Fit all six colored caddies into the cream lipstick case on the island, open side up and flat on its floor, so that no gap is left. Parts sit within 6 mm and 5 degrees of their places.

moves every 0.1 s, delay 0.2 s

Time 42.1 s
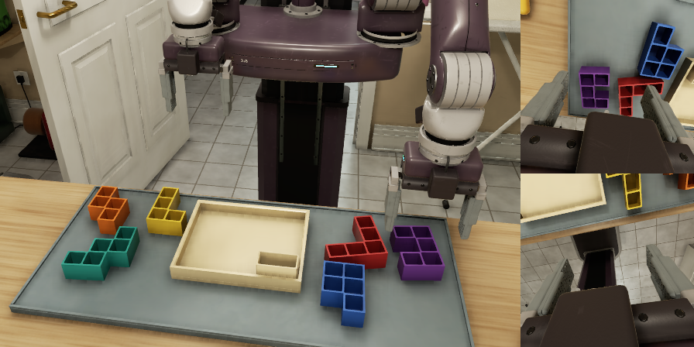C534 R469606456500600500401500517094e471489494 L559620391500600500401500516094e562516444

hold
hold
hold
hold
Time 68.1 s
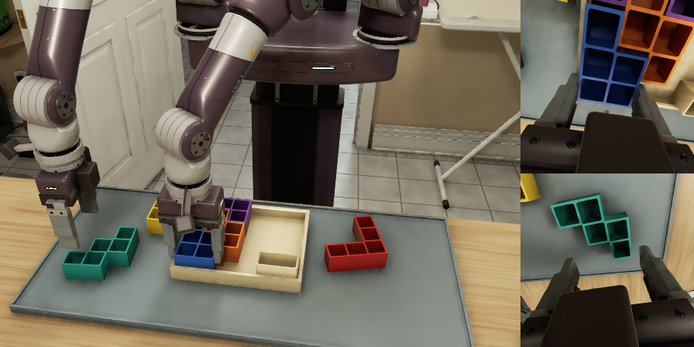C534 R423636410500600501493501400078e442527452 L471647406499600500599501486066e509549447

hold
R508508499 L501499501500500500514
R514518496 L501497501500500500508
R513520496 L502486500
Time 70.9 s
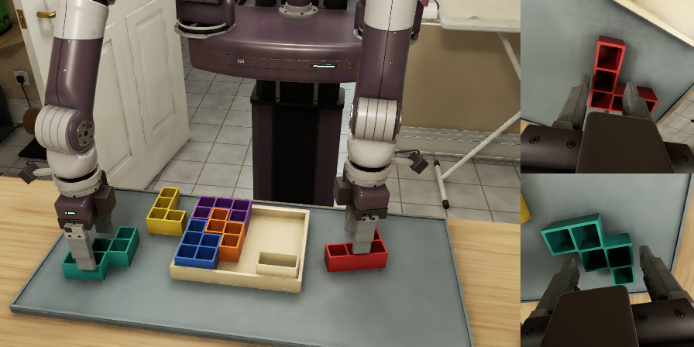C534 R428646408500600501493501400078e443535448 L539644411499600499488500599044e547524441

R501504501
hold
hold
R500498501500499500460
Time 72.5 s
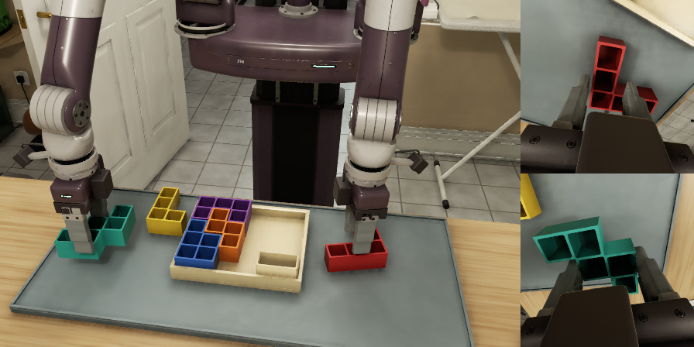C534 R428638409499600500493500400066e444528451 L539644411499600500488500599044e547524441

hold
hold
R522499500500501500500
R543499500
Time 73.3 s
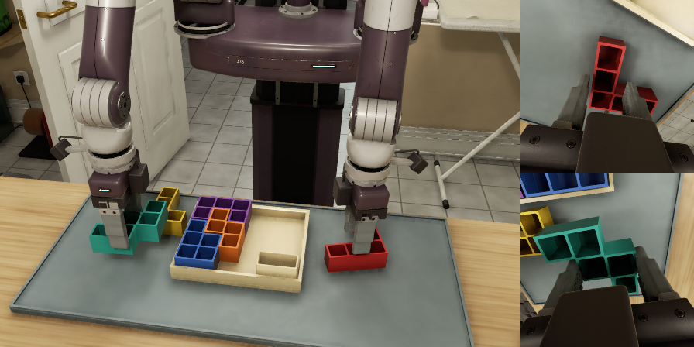C534 R446635408499600501491500400066e454524451 L539644411499600500488500599044e547524441

R561499499500503498500
R561499499500502499500
R556499499500502499500
R548500499499502499500
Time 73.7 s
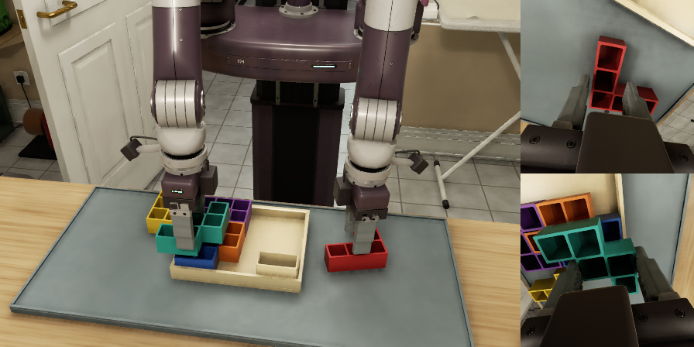C534 R472636407499600501487501401066e470523450 L539644410499600500488500599044e547524441

R534502500
R522504501
R511503500500500499500
hold
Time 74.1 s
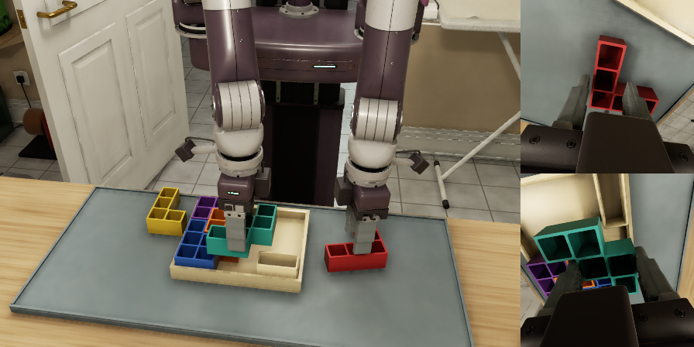C534 R490637407499600500485500401066e482525450 L539644411499600500488500599044e547524441

hold
hold
hold
hold
R500502502
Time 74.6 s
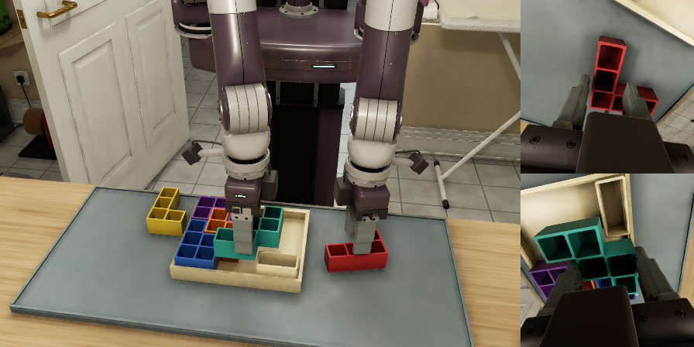C534 R492637407500600500485500401066e484526450 L539644411499600500488500599044e547524441

R499504502
R499505502
R500504501
hold
hold
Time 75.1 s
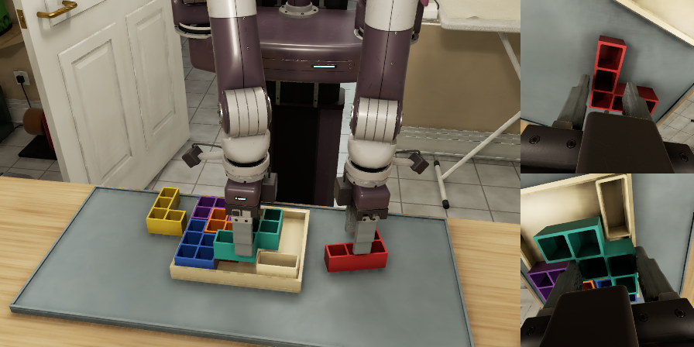C534 R492639407500600500485500401066e484527449 L539644411499600500488500599044e547524441

hold
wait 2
R500506500
R501513499500501500500
R501515500
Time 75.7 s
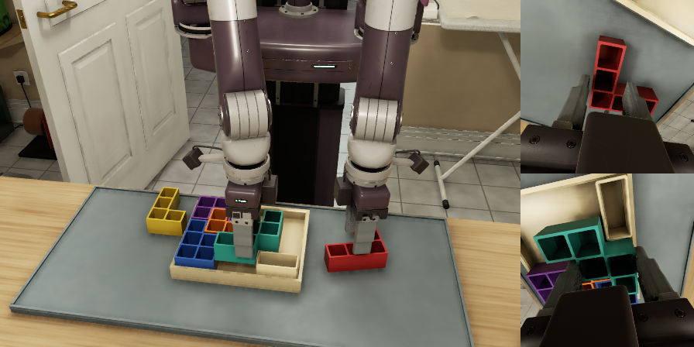C534 R492640407500600500485500401066e484528449 L539644411499600500488500599044e547524441

R500513501
R500511501499500500500
R500508501
R500505502
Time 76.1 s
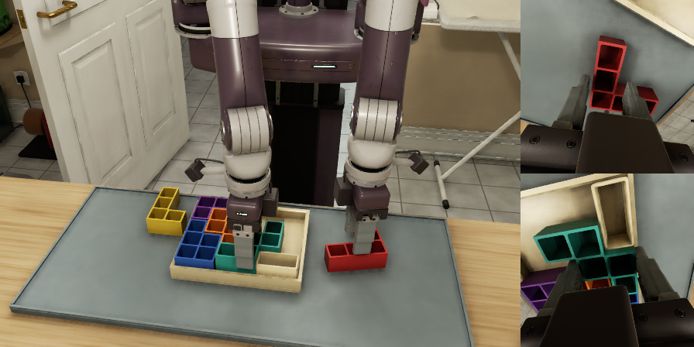C534 R492646406500600501484501401066e484533447 L539644410499600500488500599044e547524441

R500502501
R500501501
hold
hold
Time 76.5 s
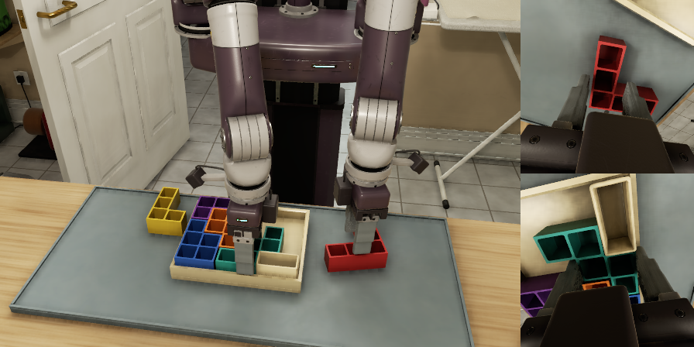C534 R492649406500600500484500401066e485535446 L539644411499600500488500599044e547524441

R500501501499500500514 L500506500
R500498501499500500508 L500512498500499499500
R499486501 L500514499
R496474503500502500500 L500511500
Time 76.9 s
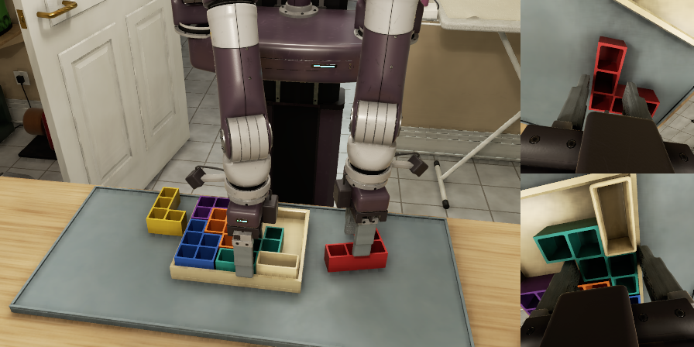C534 R492649406500600500484500401077e485535446 L539645410499600500488500599044e547525440

R483474515500513500500 L500507501
R468480526500525500460 L500504502499500500460
R460489532500535500460 L499501502499500500460
R458496533501542500476 L499498501500500499460
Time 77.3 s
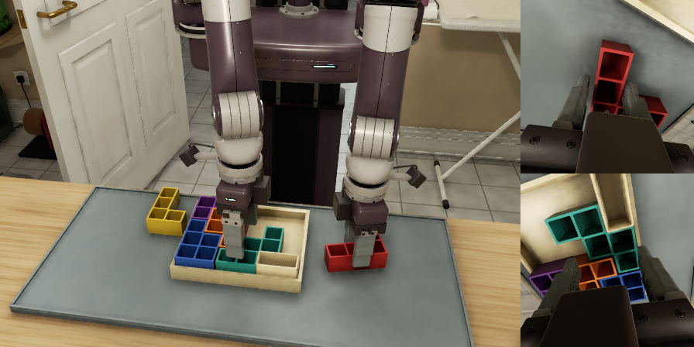C534 R488640410500600500471500404059e482527450 L539651410499600500487500599044e546529438

R459499532501544500500 L500491501500500499490
R460500532501545501500 L500484500500500500490
R460500533501546501500 L500476501500500500490
R459500533501544501500 L500470501
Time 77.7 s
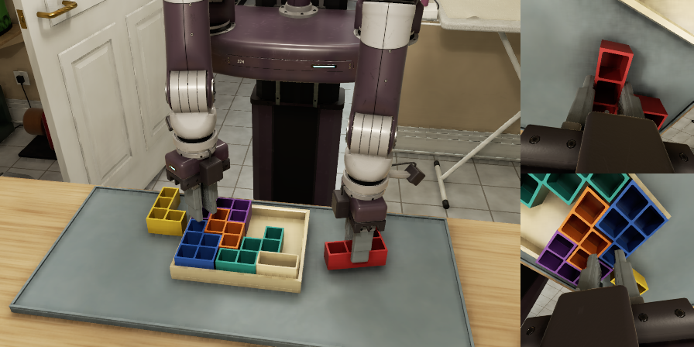C534 R470638424501600499421500439020e471519454 L539648410500600499487501599032e546529439

R458501534501541501500 L500471501
R460504532500536500500 L500477501
R472513523500525500500 L500487500
R485521513501513501500
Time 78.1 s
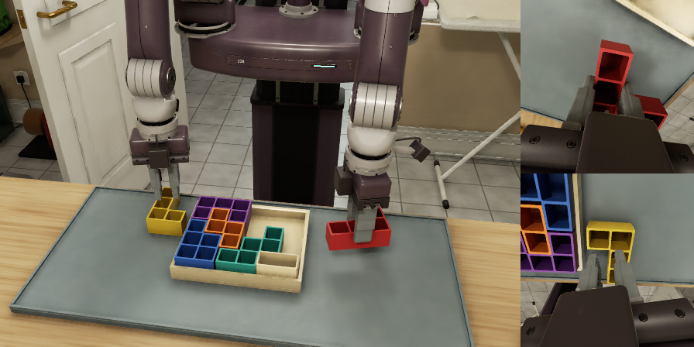C534 R454639436500600500400500491020e459516459 L539638410500600499487501599032e547520443

R494516505501505501500
hold
hold
hold
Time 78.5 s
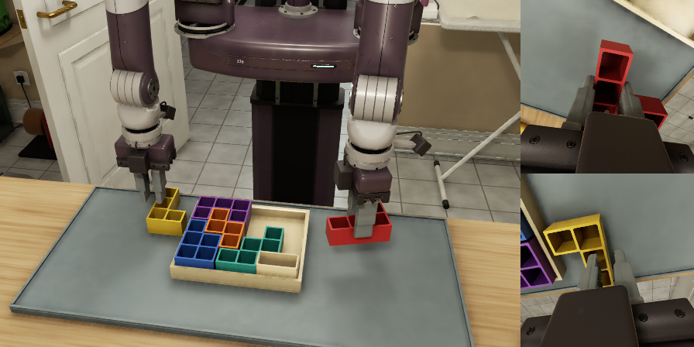C534 R446646442500600500401500516020e451520458 L539635410500600500487500599032e547518444

hold
hold
L489499508500482500500
L479499515500464501500
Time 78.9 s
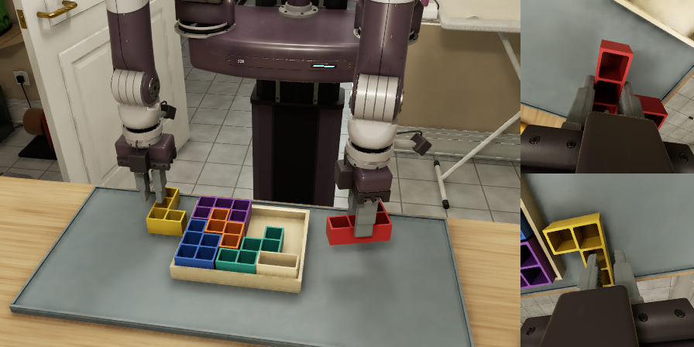C534 R446645442500600500401500516020e451520458 L539635410500600499487501599032e547518444

L477499516500457501500
L479499515501456500500
L481499513501455500500
L483500512500454501500
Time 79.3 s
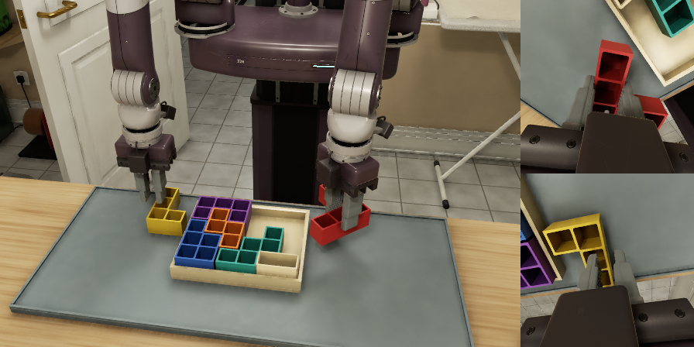C534 R446645442500600500401500516020e452520458 L531635415500600499440500580032e543517447

L484499511500454501500
L484499511500454501500
L484499511500455501500
L484499511500455500500
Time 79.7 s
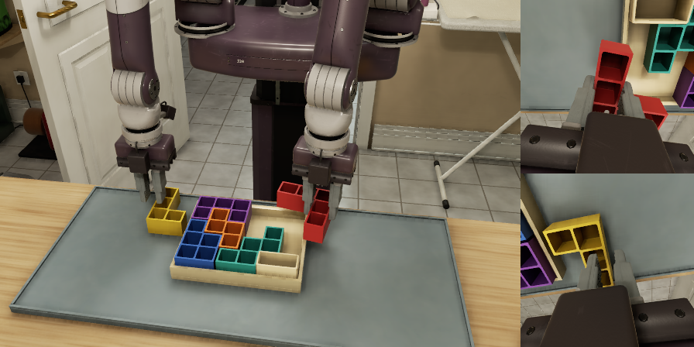C534 R446645442500600500401500516020e452520458 L523635420500600500403500523032e537516449

L484499511501454500500
L485500511500455501500
L485499513500455501500
L485499516500454501500
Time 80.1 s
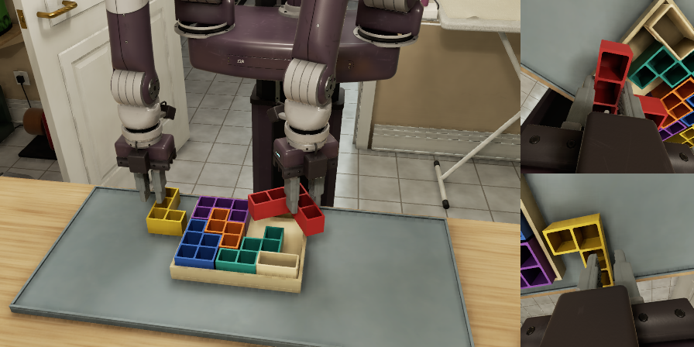C534 R446645442500600500401500516020e452520458 L515635424500600500410500456032e532516452

L485499519500454500500
L486500521500457500500
L489504519500467501500
L493507515500478501500
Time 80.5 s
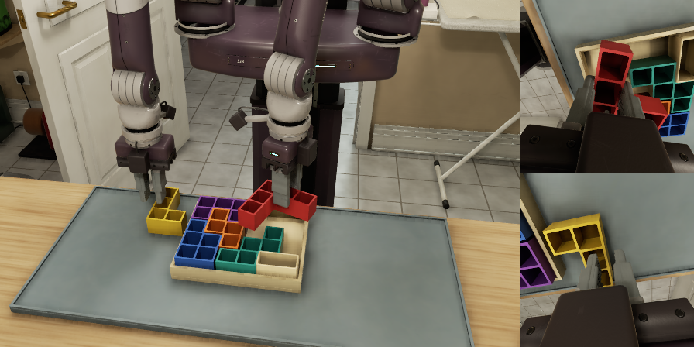C534 R446645442500600500401500516020e452520458 L509635430500600499451499413032e527516456

L497505508501489500500
hold
L501500501
L501499501
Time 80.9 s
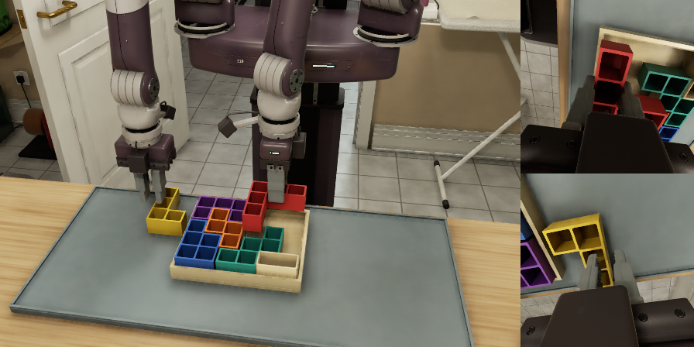C534 R446645442500600500401500516020e452520458 L505638436500600500486500401032e524517458

hold
L501500500499499501500
L501502498
L501503499
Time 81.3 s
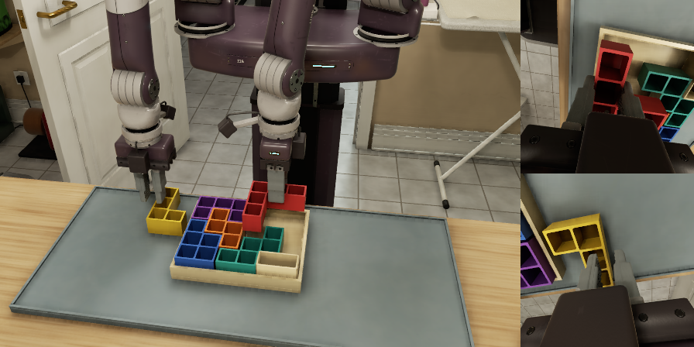C534 R446645442500600500401500516020e452520458 L505638436500600500486500401032e524517458

L501503500
L501504501
L501505501
L500507500
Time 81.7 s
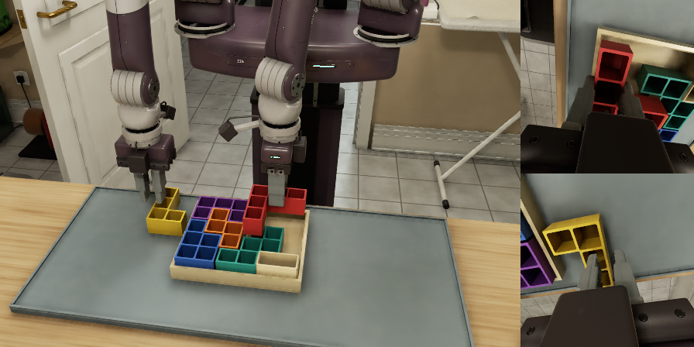C534 R446645442500600500401500516020e452520458 L506640435499600500486499401032e523518457

L500509500500499500500
L500511501
L501512501
L501511500
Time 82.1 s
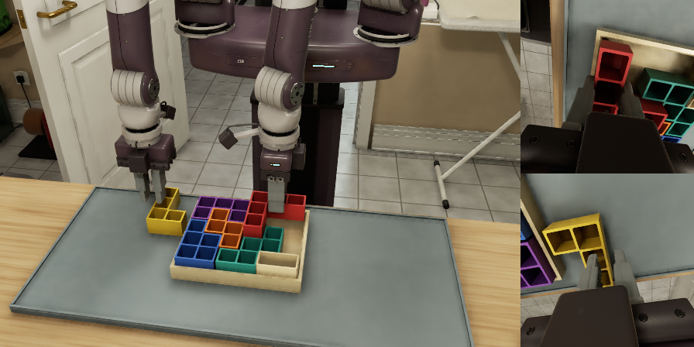C534 R446645442500600500401500516020e452520458 L505644435500600500487500401032e522521456

L501509501
L501505501
L501502501
hold
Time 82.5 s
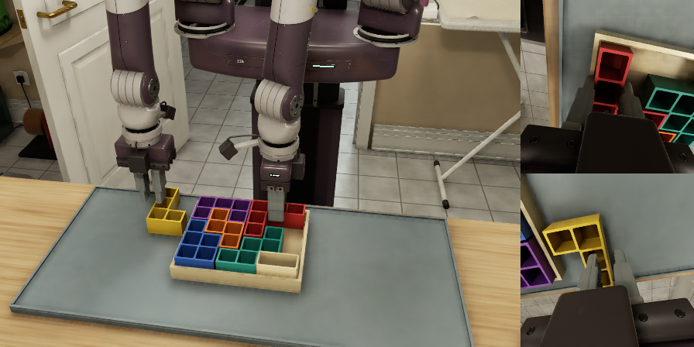C534 R446645442500600500401500516020e452520458 L505649435500600500487500401032e521526454

hold
R502502501 L501500501500500500515
R503504502 L501498501500500500508
R503504502499500500500 L500487501
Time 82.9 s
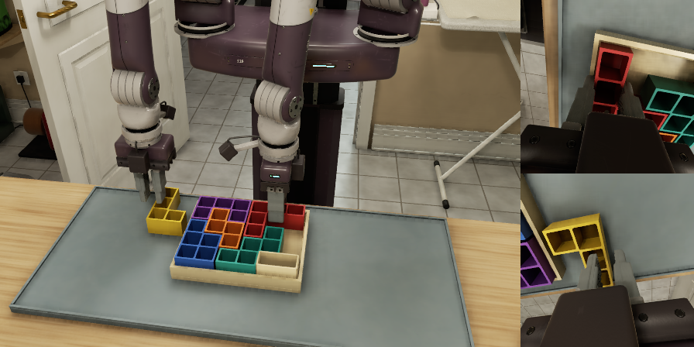C534 R446646442500600500401500516020e452520458 L505649435500600500487500401034e521526454

R502503501 L502476498
R501504501 L512472486
R501504501 L524474472500500500540
R501502500 L534481464500500500540
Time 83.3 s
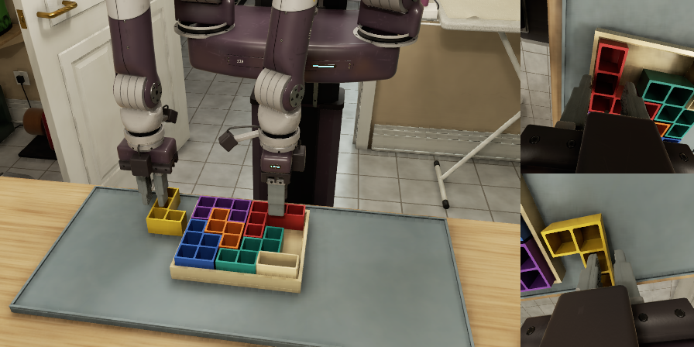C534 R447648443500600499401500516020e452522457 L506642434500600499487499401040e522522455

L541488461500500500540
L549492467
L554492476
L557492483
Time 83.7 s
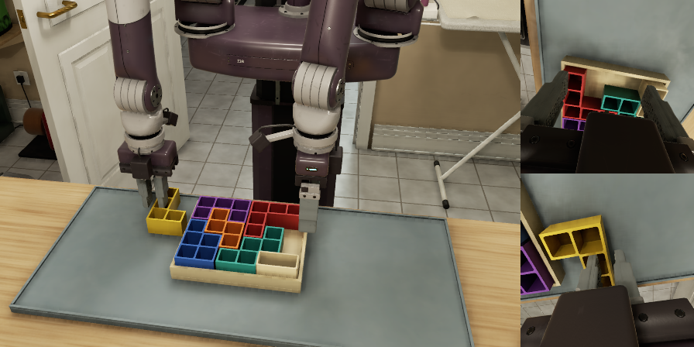C534 R447649442500600500401500516020e451523457 L522635418499600500487500401094e535517450

L558492487
L559492490
L560492495
L558492504
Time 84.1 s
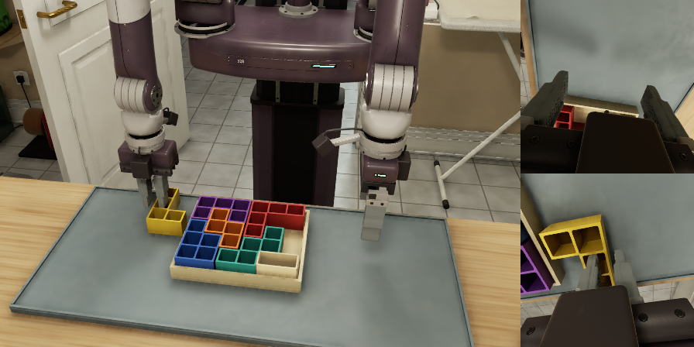C534 R447649442500600499401500516020e451523457 L546632411499600500487499401094e550514446

L554492512500500500500
L543494514
L531495512
L517497507
